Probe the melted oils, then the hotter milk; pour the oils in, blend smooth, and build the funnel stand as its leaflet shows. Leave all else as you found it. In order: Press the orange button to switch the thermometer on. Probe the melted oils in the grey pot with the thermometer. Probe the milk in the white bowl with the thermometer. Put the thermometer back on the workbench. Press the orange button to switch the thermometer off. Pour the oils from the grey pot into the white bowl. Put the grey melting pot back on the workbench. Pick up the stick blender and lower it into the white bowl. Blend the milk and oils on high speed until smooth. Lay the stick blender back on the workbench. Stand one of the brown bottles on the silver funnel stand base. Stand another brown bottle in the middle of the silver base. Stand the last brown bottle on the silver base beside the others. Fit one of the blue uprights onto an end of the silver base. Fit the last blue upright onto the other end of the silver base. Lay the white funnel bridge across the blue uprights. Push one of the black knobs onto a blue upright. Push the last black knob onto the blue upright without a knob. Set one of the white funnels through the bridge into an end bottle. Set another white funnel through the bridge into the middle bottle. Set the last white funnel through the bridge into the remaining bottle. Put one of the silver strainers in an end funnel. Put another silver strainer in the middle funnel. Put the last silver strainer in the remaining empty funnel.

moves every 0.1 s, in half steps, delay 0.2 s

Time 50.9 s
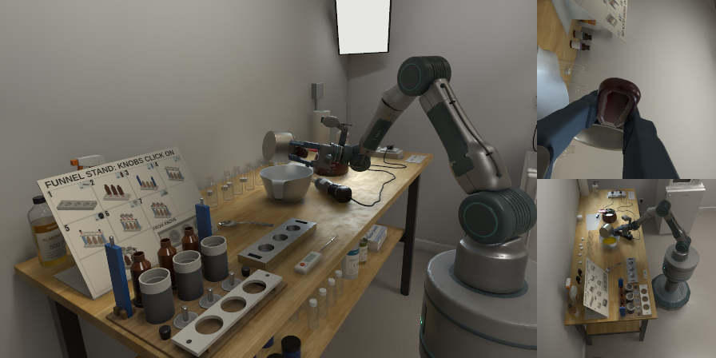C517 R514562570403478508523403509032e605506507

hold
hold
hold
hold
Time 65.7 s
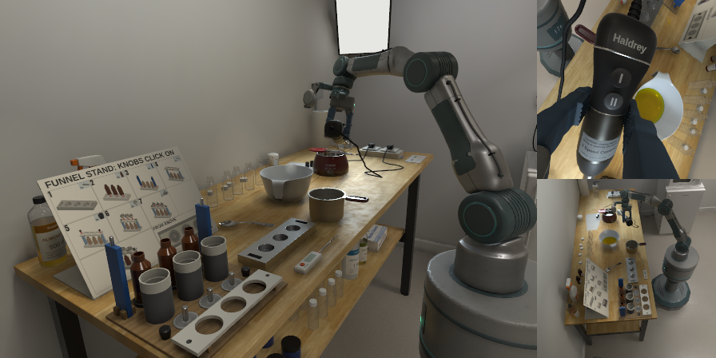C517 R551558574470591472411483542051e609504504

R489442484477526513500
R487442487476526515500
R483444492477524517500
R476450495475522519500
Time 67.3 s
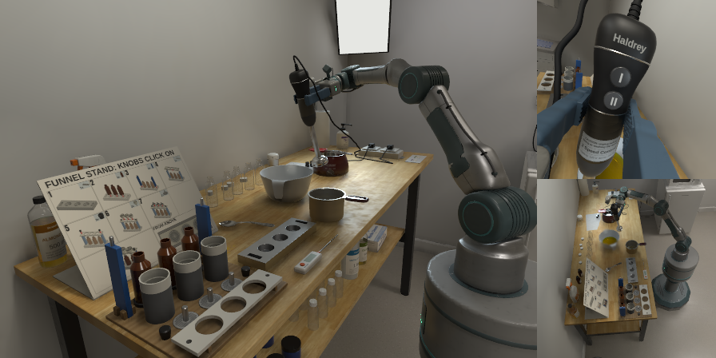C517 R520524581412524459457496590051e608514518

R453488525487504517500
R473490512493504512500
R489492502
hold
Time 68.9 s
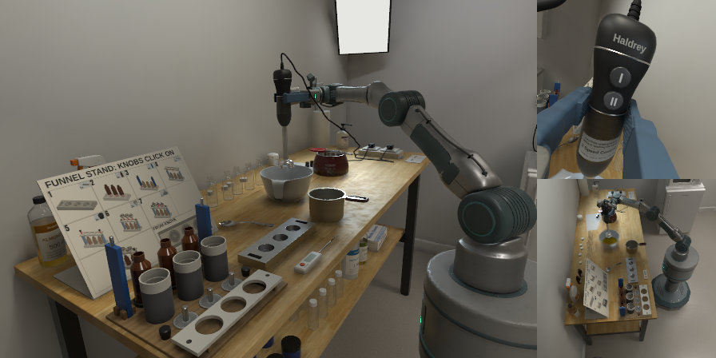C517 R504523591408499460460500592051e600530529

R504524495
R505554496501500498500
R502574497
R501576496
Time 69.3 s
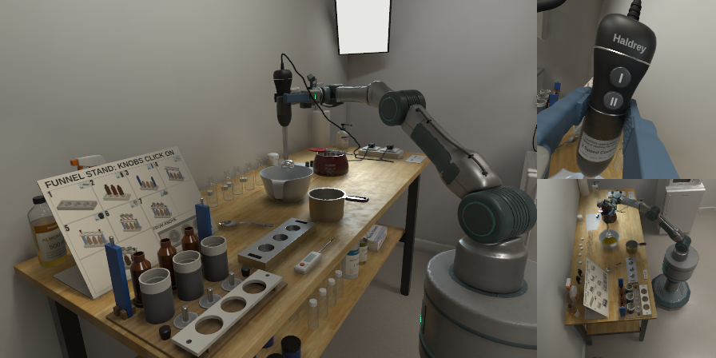C517 R504524590408499460460500592051e600529528

R500578493
R502574494
R502560494
R501544496
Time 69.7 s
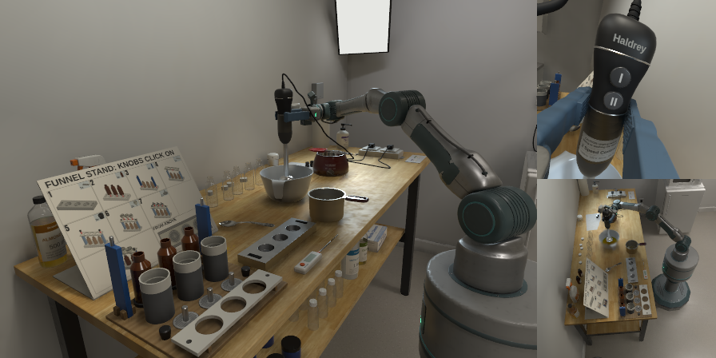C517 R504541591408499460460499592051e600530529

R501530496
R501520496
R501508496
hold
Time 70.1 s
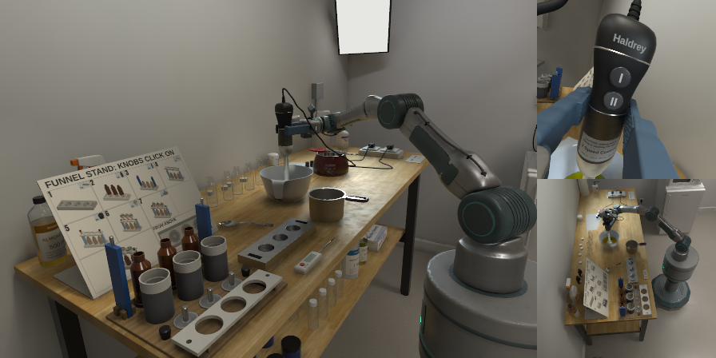C517 R504553591408500460460499592051e599533530

hold
hold
hold
hold
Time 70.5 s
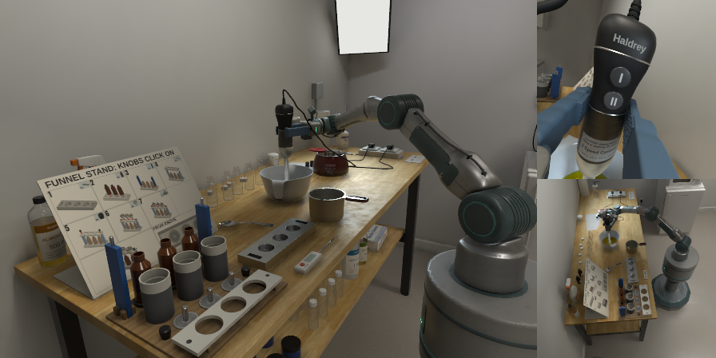C517 R504553591408499460460499592051e599533531

R500504497500498497524
R499504502
R496498509501502498500
R495488514500508500500
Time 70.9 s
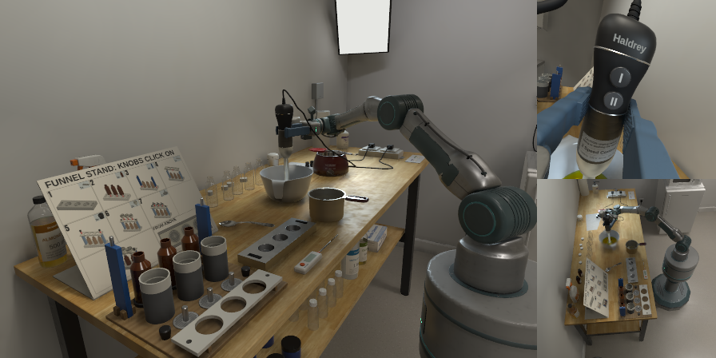C517 R504553591409500459459499591051e599534531

R499484512500518500500
R504488508500526500500
R508492506501534498500
R510492507501538498500
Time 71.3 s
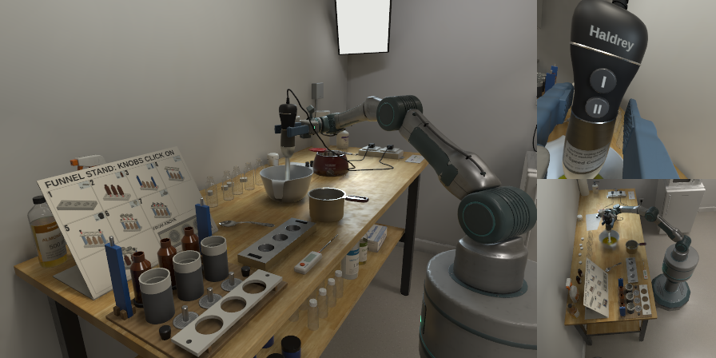C517 R503552594406500465465500594076e599532530

R511492506501540498500
R511494506500540500500
R511494506500540500500
R514494505501540498500
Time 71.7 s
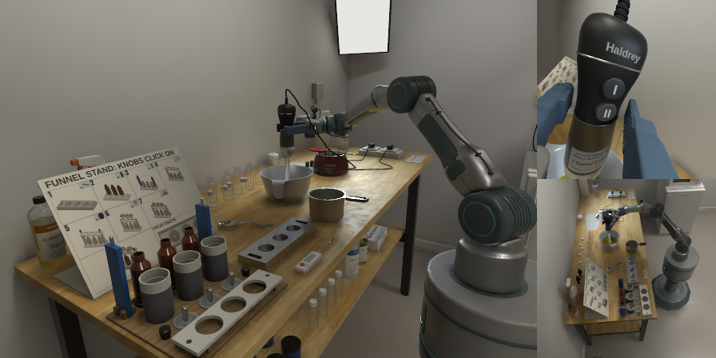C517 R505551596400500490490499600076e604518520

R515492504500540497500
R515492504498540499500
R513492503500540500500
R513494503501540498500
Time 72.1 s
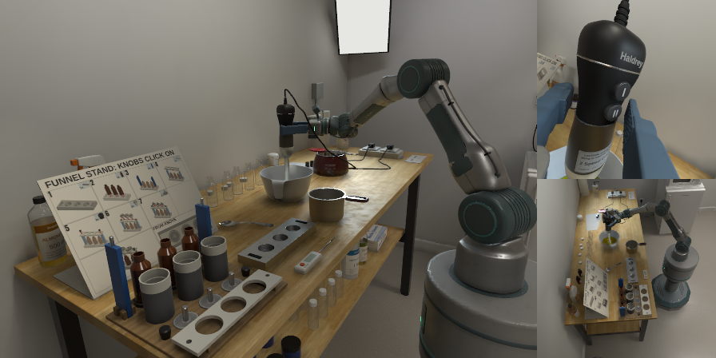C517 R507550598402499519519499598076e606507508

R513494500501538498500
R511492498500534500490
R505494494500524500500
R497496488500512500500
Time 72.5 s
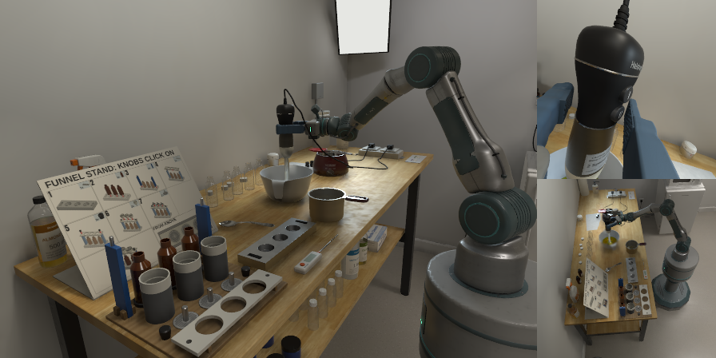C517 R510549599411499546546499589076e607500497

R496498489500506500500
R498496493500502500500
hold
R502494497500500500460
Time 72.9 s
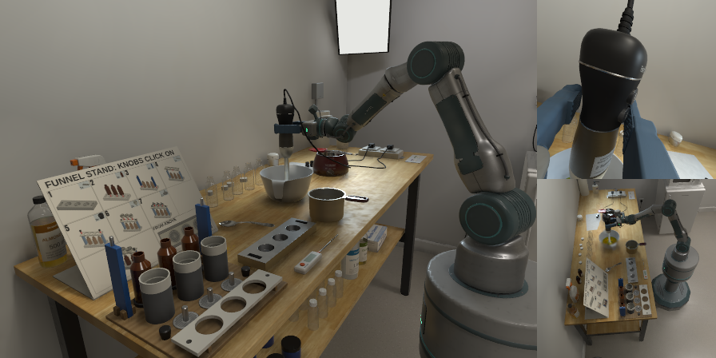C517 R510549598417499556556500583066e606498493

R501496496500500500460
R501496496500500500490
R500496497500500500490
R501496498500500500490
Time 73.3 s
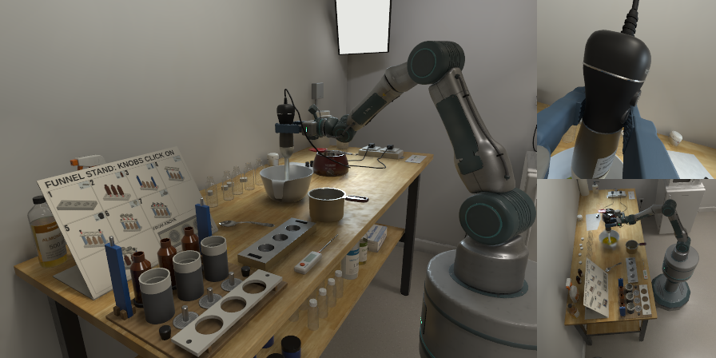C517 R510549598417500556556499583053e606498493

R502496497499500502490
hold
hold
R500496497
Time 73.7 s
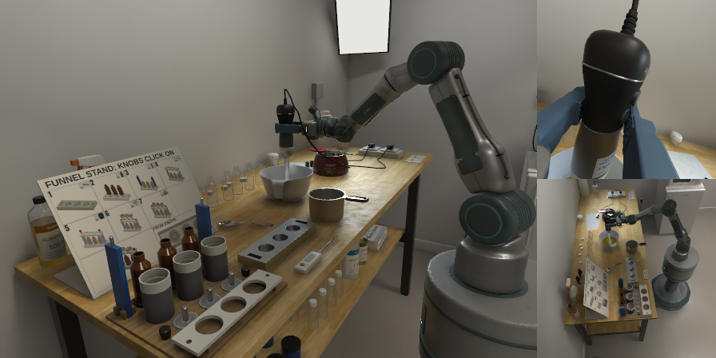C517 R510549598417500556556499583054e606498493

hold
hold
hold
hold
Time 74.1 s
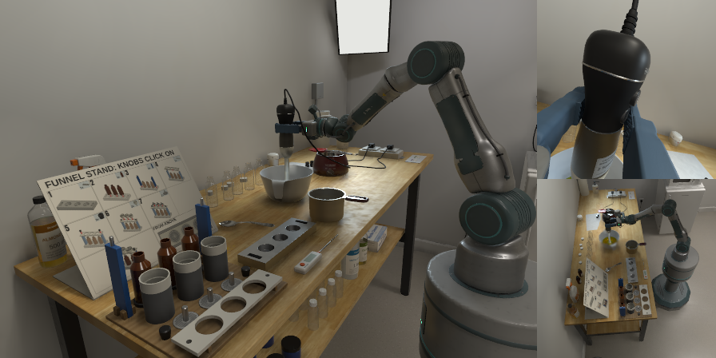C517 R510549598417500556556499583053e606498493

hold
R500496497
hold
hold
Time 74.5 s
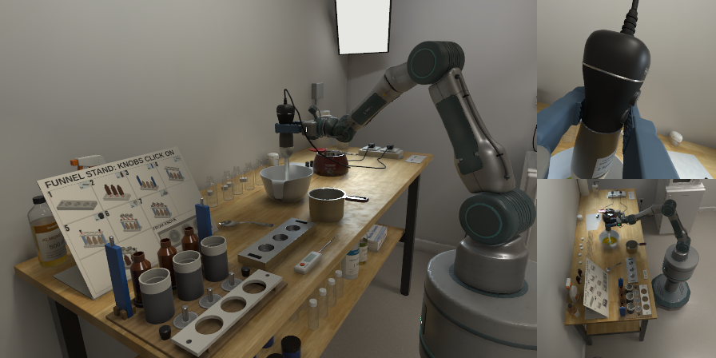C517 R510549598417500556556499583053e606498493

hold
hold
hold
hold
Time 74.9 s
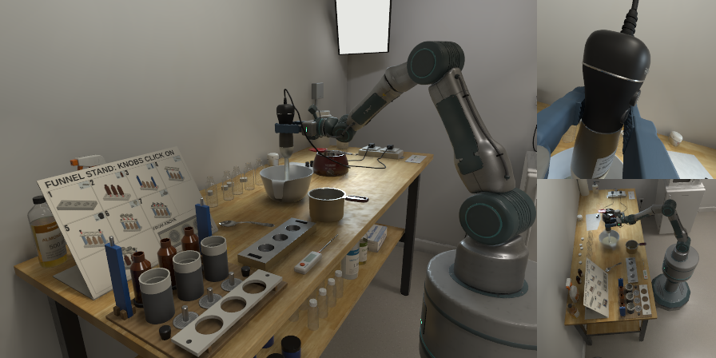C517 R510549598417500556556499583053e606498493

hold
hold
R501496498
hold
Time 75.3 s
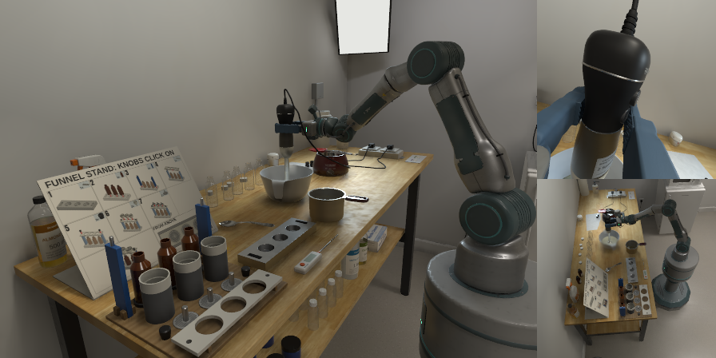C517 R510549598417500556556499583053e606498493

hold
hold
hold
hold
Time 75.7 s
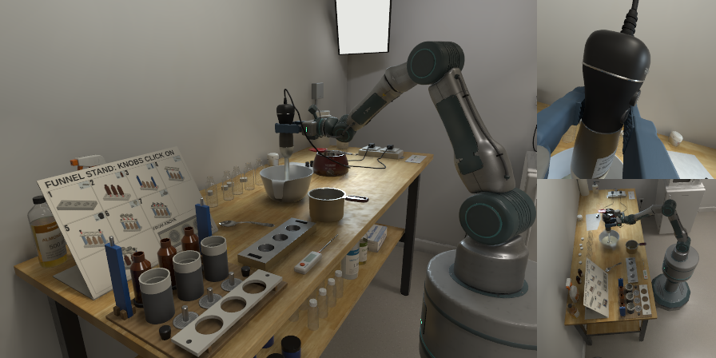C517 R510549598417500556556500583053e606498493

hold
hold
hold
hold
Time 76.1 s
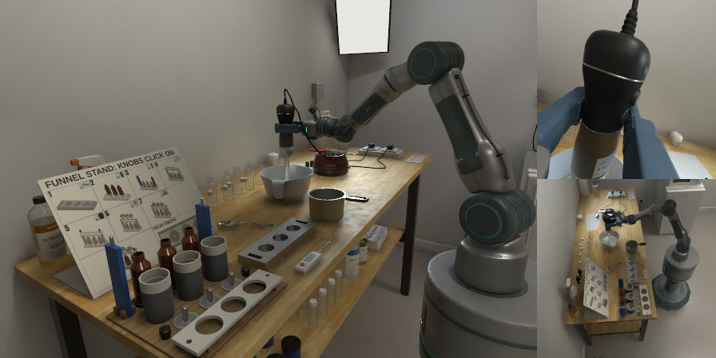C517 R510549598417500556556500583053e606498493

hold
hold
hold
hold
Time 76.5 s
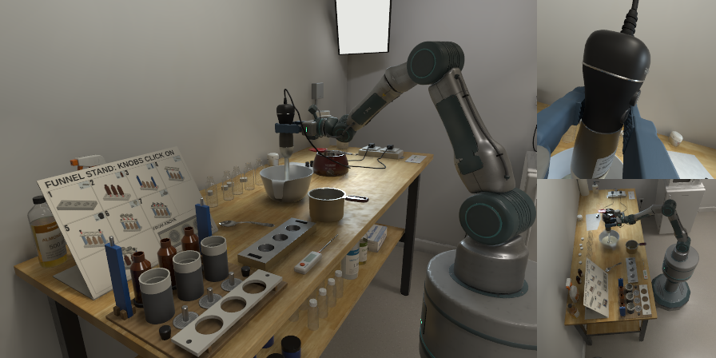C517 R510549598417500556556500583053e606498493

hold
hold
hold
hold
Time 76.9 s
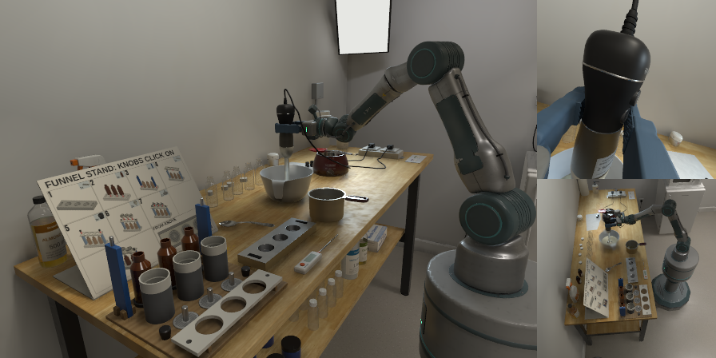C517 R510549598417500556556500583053e606498493

hold
hold
hold
hold
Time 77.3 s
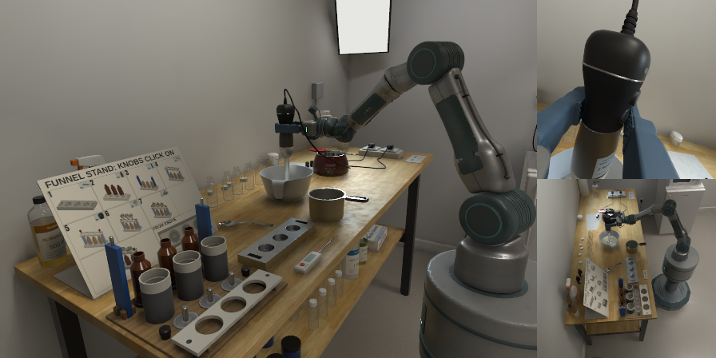C517 R510549598417500556556500583053e606498493

hold
hold
hold
hold
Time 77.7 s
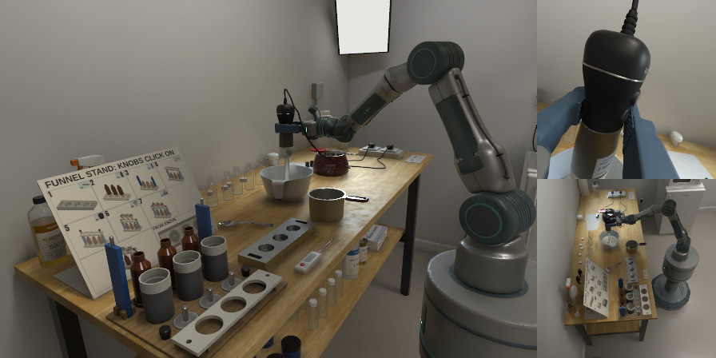C517 R510549598417500556556500583053e606498493

hold
hold
hold
hold
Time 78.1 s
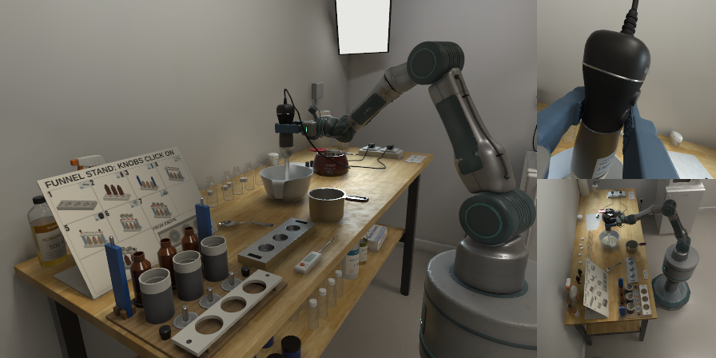C517 R510549598417500556556500583053e606498493

hold
hold
hold
hold
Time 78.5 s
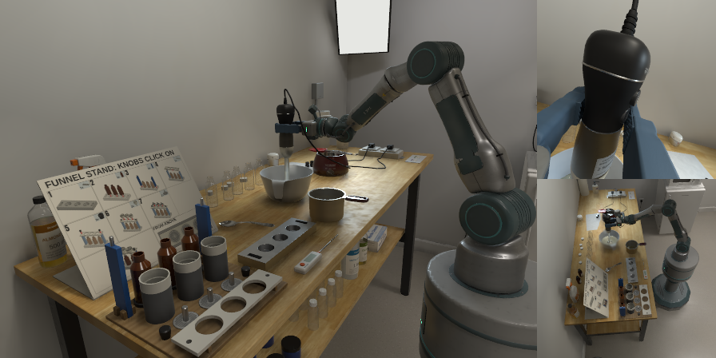C517 R510549598417500556556500583053e606498493

hold
hold
hold
hold
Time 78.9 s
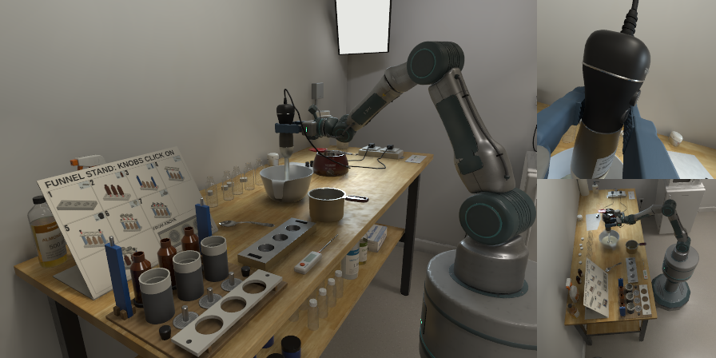C517 R510549598417500556556500583053e606498493

hold
hold
hold
hold
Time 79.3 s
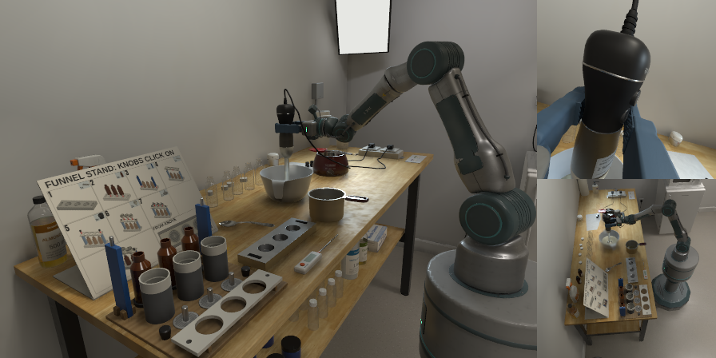C517 R510549598417500556556500583053e606498493

hold
hold
hold
hold
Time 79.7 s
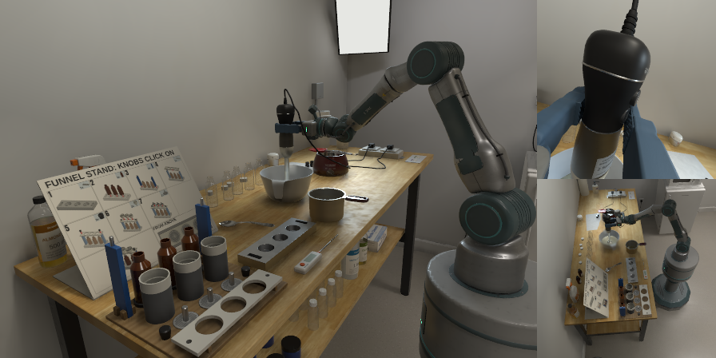C517 R510549598417500556556500583053e606498493

hold
hold
hold
hold
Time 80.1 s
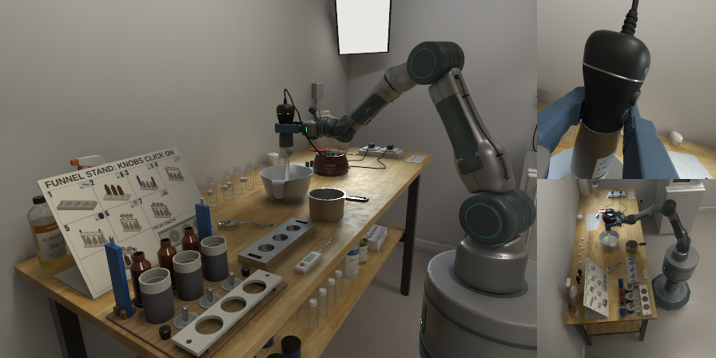C517 R510549598417500556556500583053e606498493

hold
hold
hold
hold
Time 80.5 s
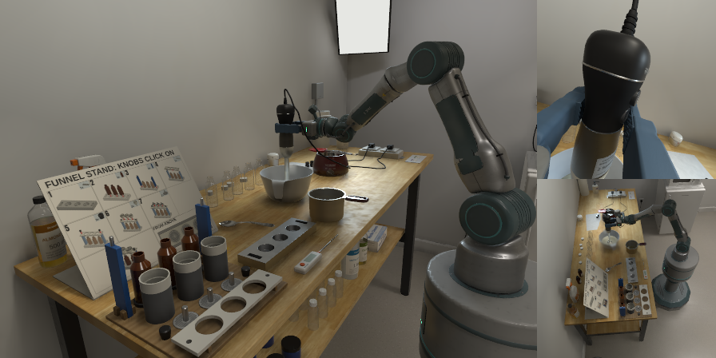C517 R510549598417500556556500583053e606498493

hold
hold
hold
hold
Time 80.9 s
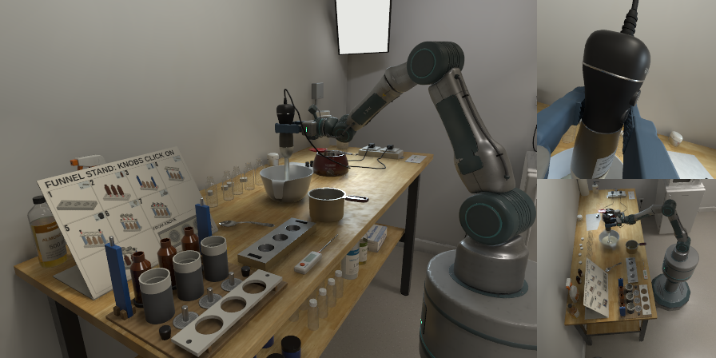C517 R510549598417500556556500583053e606498493

hold
hold
hold
hold
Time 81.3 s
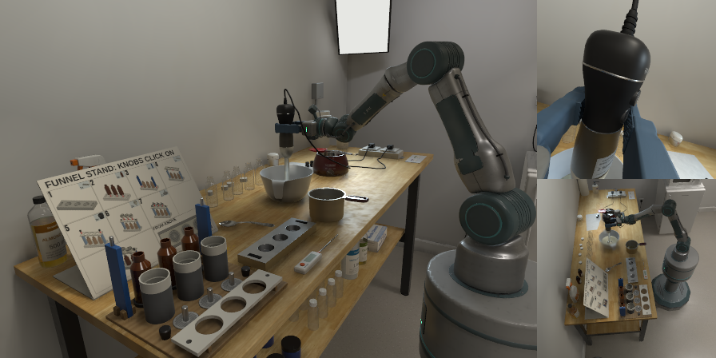C517 R510549598417500556556500583053e606498493

hold
hold
hold
hold
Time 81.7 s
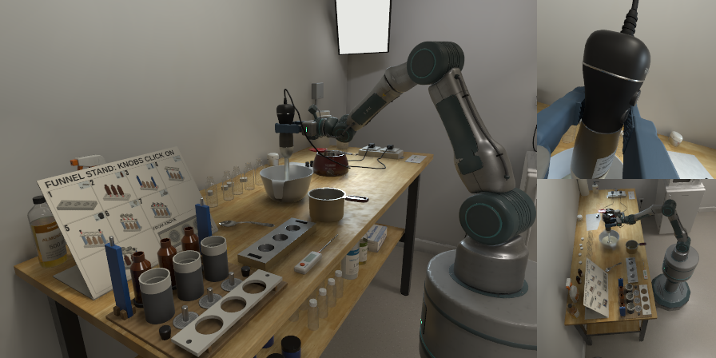C517 R510549598417500556556500583053e606498493

hold
hold
hold
hold
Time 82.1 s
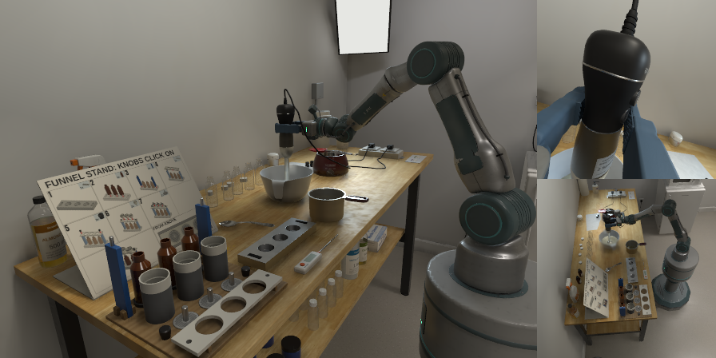C517 R510549598417500556556500583053e606498493

hold
hold
hold
hold
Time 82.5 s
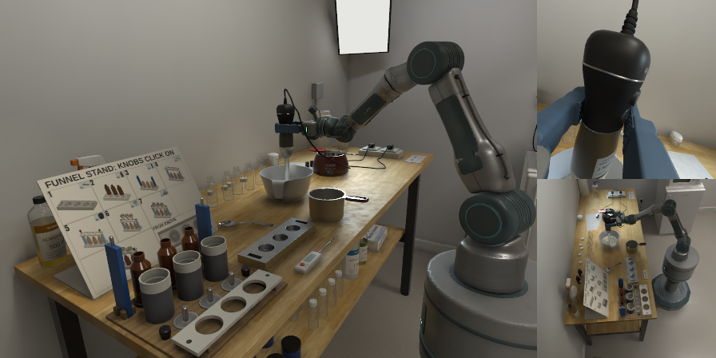C517 R510549598417500556556500583053e606498493

hold
hold
hold
hold
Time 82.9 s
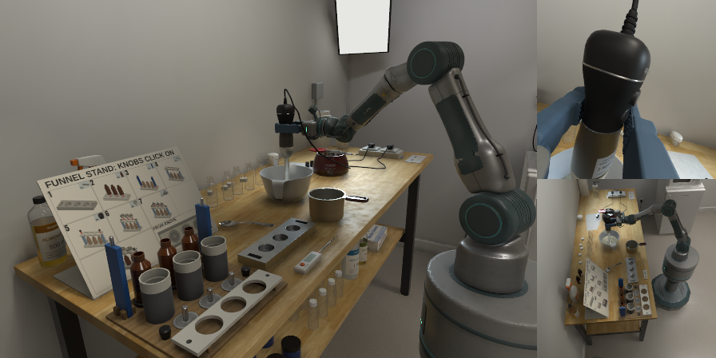C517 R510549598417500556556500583053e606498493

hold
hold
hold
hold
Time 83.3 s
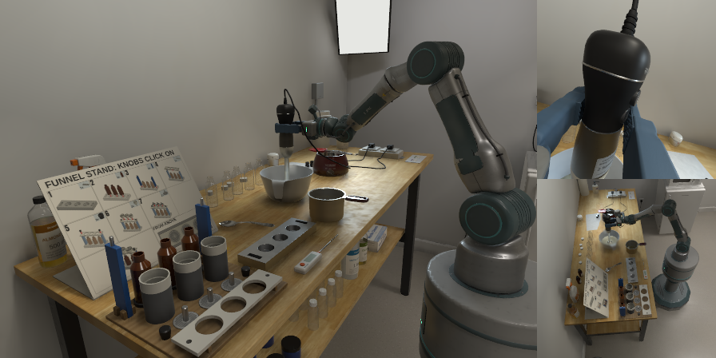C517 R510549598417500556556500583053e606498493

hold
hold
hold
hold
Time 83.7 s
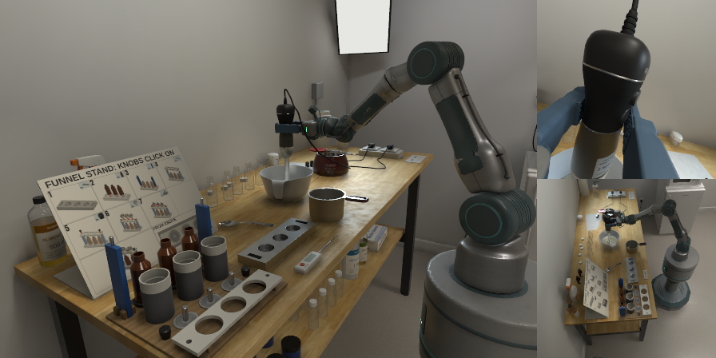C517 R510549598417500556556500583053e606498493

hold
hold
hold
hold
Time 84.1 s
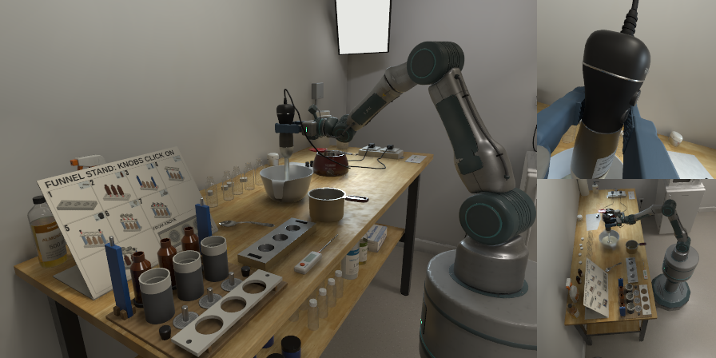C517 R510549598417500556556500583053e606498493

hold
hold
hold
hold
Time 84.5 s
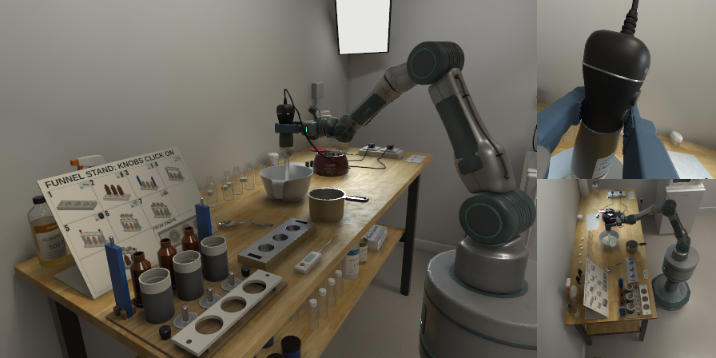C517 R510549598417500556556500583053e606498493

hold
hold
hold
hold
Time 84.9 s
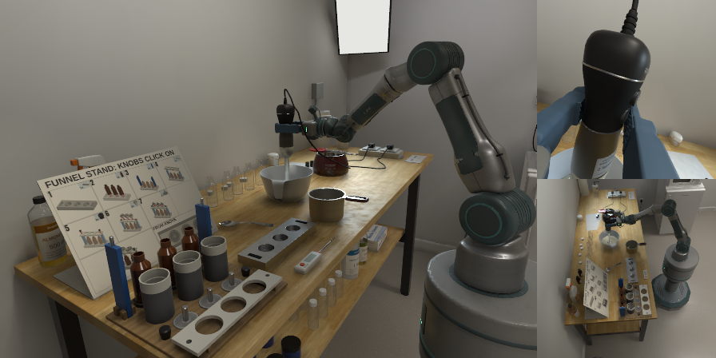C517 R510549598417500556556500583053e606498493

hold
hold
hold
hold
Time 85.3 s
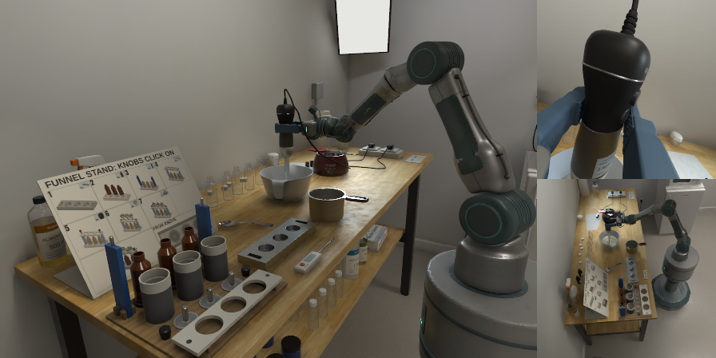C517 R510549598417500556556500583053e606498493

hold
hold
hold
hold
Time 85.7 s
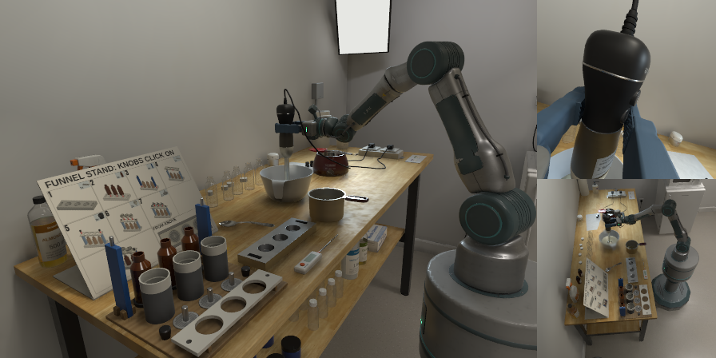C517 R510549598417500556556500583053e606498493

hold
hold
hold
hold
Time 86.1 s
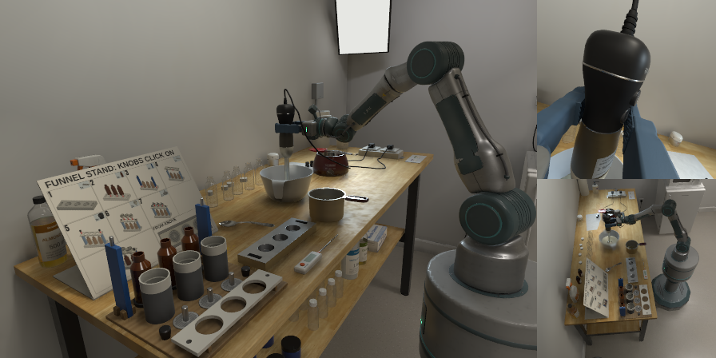C517 R510549598417500556556500583053e606498493

hold
hold
hold
hold
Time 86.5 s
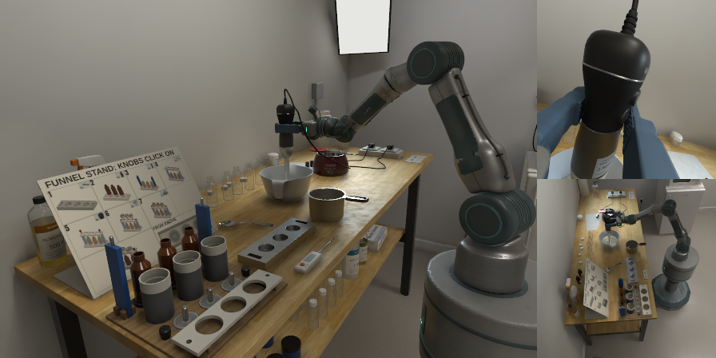C517 R510549598417500556556500583053e606498493

hold
hold
hold
hold
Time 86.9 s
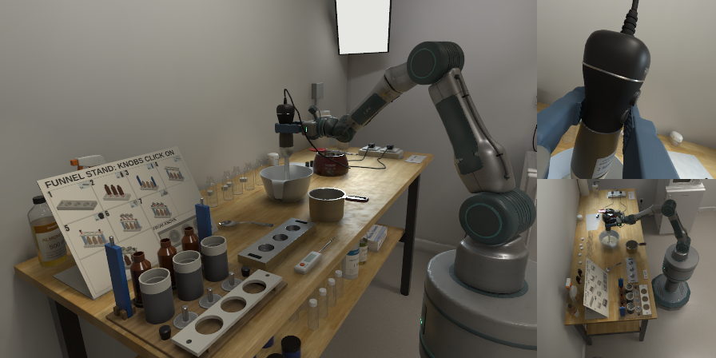C517 R510549598417500556556500583053e606498493

hold
hold
hold
hold
